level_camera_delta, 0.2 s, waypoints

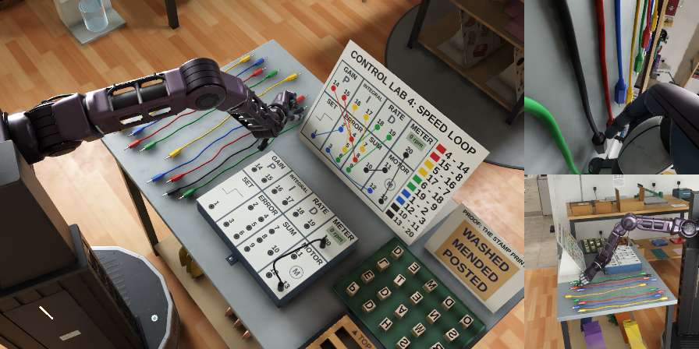R 107 1155 939, 77 57 30, -39 4 92, 13, tips 13 21 104, 13 57 105, 5 36 62, -9 33 55, -18 33 50. Base. Camera 1170, 1 85 53, 100 -1 0

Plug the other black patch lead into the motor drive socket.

R500508500500499501499t500499500i500500500m500500501r500500500l501500499 B500500500
